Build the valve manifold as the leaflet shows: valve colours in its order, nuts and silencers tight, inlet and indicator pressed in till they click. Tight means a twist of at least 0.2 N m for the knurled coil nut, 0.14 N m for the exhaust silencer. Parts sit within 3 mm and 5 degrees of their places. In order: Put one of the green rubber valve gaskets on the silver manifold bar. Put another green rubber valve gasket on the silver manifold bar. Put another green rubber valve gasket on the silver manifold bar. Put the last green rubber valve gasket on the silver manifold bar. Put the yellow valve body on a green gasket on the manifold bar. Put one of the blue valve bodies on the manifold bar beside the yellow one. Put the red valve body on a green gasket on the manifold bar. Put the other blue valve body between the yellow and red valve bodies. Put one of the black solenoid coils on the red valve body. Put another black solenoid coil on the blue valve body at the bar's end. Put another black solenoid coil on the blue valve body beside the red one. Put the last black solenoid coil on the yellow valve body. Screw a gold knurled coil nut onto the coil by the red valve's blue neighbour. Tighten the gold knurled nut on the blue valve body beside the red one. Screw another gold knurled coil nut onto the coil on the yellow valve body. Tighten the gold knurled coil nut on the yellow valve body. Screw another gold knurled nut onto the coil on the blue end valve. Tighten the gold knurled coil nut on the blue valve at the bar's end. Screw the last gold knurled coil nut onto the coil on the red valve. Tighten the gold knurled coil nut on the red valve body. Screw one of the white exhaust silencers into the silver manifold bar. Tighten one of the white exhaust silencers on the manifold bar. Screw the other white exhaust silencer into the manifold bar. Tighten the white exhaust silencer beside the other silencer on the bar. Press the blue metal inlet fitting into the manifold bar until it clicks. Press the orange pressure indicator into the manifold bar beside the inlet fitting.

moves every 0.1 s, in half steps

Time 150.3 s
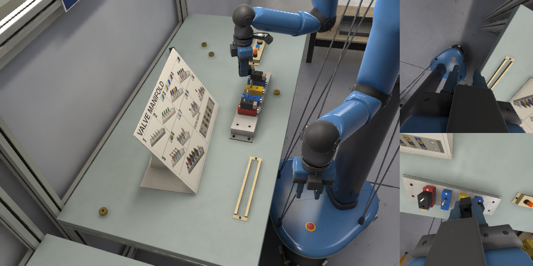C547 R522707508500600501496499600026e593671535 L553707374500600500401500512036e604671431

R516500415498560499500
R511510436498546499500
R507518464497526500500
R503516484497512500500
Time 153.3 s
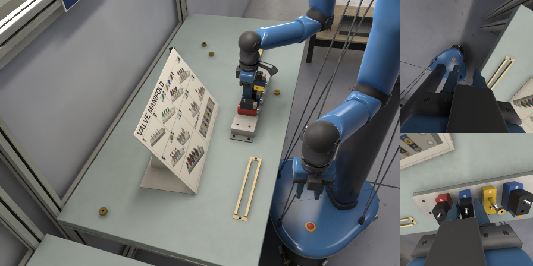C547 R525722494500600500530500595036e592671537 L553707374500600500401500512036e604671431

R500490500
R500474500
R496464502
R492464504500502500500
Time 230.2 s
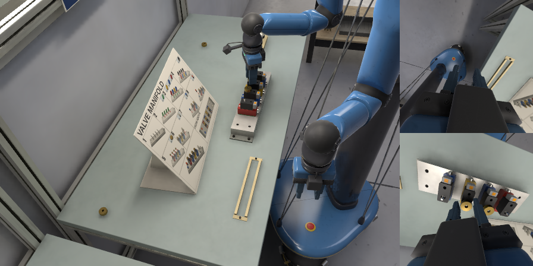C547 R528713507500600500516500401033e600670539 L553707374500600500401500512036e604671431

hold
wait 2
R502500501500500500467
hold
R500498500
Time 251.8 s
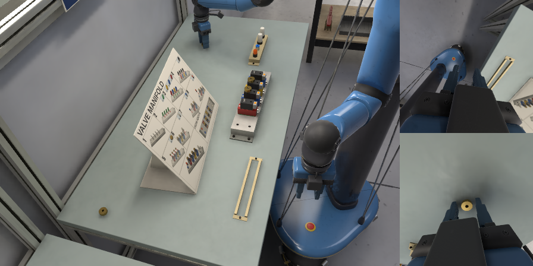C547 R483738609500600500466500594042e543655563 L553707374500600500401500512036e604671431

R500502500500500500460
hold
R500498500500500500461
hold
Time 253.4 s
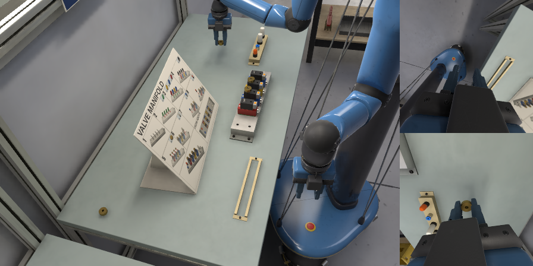C547 R502715574499600500401499514024e575671536 L553707374500600500401500512036e604671431

R555478400498412499500
R556480401498412499500
R556482401498410499500
R556482401498410499500
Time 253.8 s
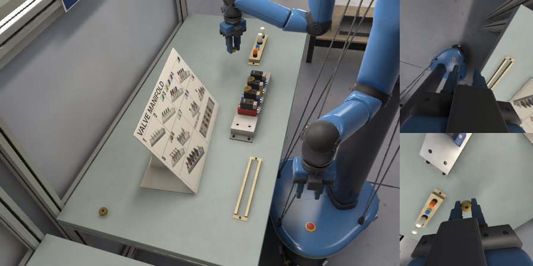C547 R516709550500600501418500443024e591671530 L553707374500600500401500512036e604671431

R556484401498412499500
R554490404497414500500
R550496412497420500500
R541502425498434499500
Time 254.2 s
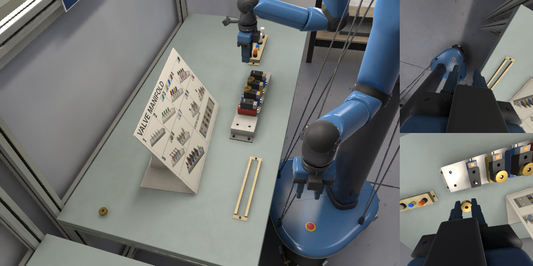C547 R528707529500600500469500405024e605669533 L553707374500600500401500512036e604671431

R532508443498450499500
R519516464498468499500
R510516482497482500500
R504510493
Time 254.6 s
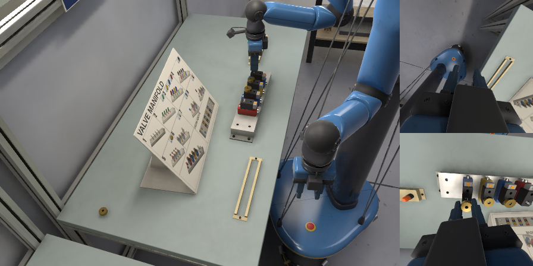C547 R533709521500600500495500400024e609668537 L553707374500600500401500512036e604671431

R501504498500498500500
R500500500
hold
R500502500
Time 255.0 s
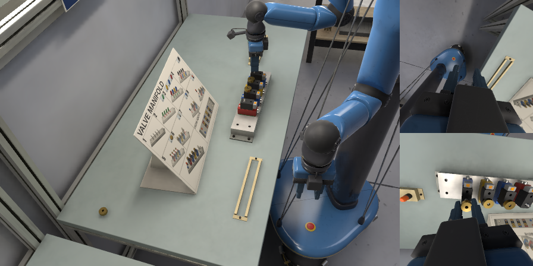C547 R533710521500600500496500400024e609668537 L553707374500600500401500512036e604671431

R500508500
R500514500
R500516500
R500514500500516500500
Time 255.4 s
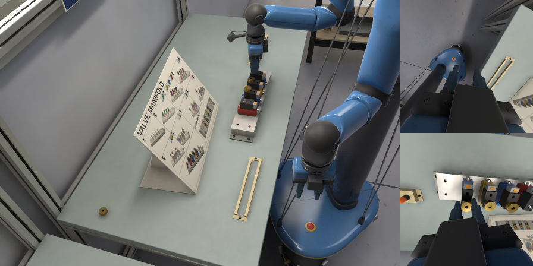C547 R533713521500600500494500400024e610667537 L553707374500600500401500512036e604671431

R500508500500560500500
R500502500500598500500
R498502499500614500500
R498502499500616500500
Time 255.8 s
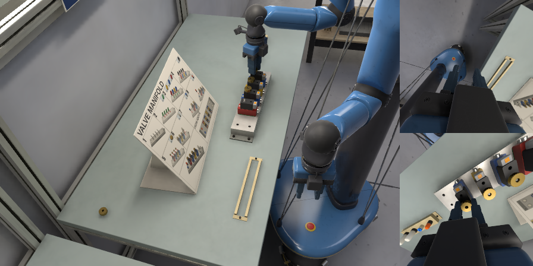C547 R533713521500600500430500429024e610667537 L553707374500600500401500512036e604671431

R498502499500616500500
R498502499500618500500
R498502499500618500500
R498502499500618500500
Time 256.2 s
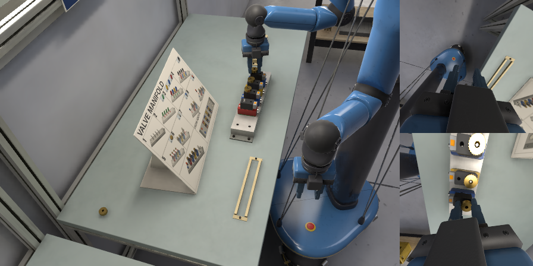C547 R533713520500600500400500510024e610667537 L553707374500600500401500512036e604671431

R498502499500618500500
R498502499500616500500
R500502500500616500500
R500502500500618500500
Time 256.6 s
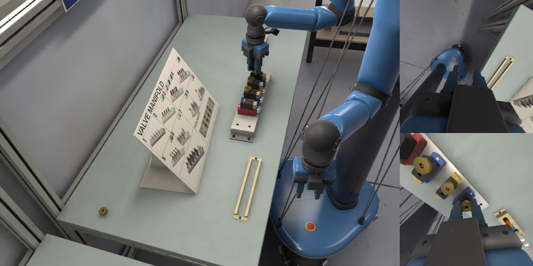C547 R533713521500600500444500583024e610667537 L553707374500600500401500512036e604671431

R500502500500618500500
R500502500500618500500
R500502500500616500500
R500502500500616500500
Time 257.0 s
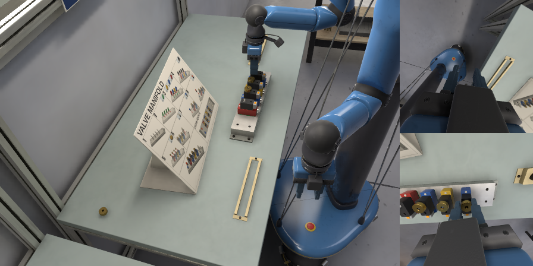C547 R533713521500600500529500596024e610667537 L553707374500600500401500512036e604671431

R500502500498618499500
R500502500498618499500
R500502500500616500500
R500502500500616500500
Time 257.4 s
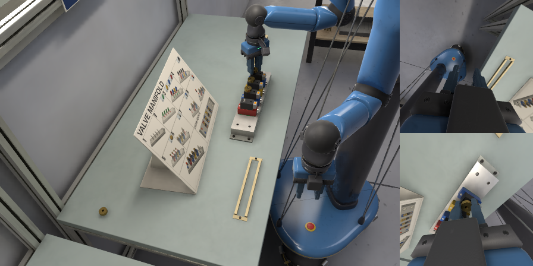C547 R533713521500600500592500538024e610667537 L553707374500600500401500512036e604671431

R500502500500618500500
R500502500500618500500
R500502500500618500500
R500502500500618500500
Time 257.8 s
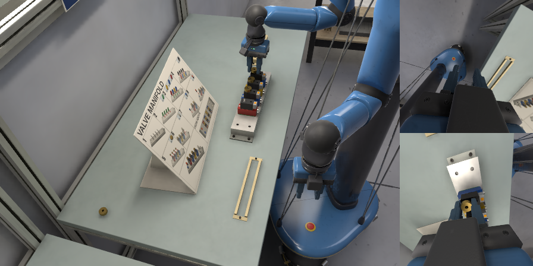C547 R533714521500600500588500452024e610667537 L553707374500600500401500512036e604671431

R500502500500616500500
R500502500500602500500
R500502500500560500500
hold
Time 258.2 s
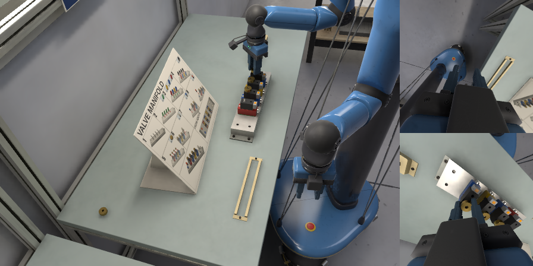C547 R533714521500600500547500412024e610667537 L553707374500600500401500512036e604671431

hold
R500502500500500500510
R500502500500500500508
hold
hold
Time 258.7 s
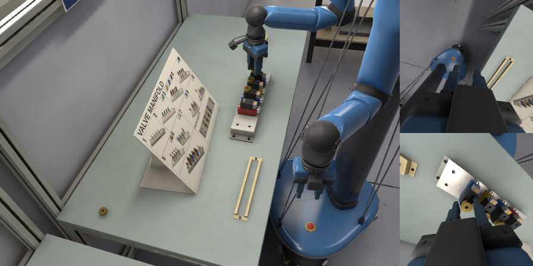C547 R533714521500600500546500411033e610667537 L553707374500600500401500512036e604671431

R500500500500498500500
R500498500500464500500
R500496500500418500500
R498496499500392500500
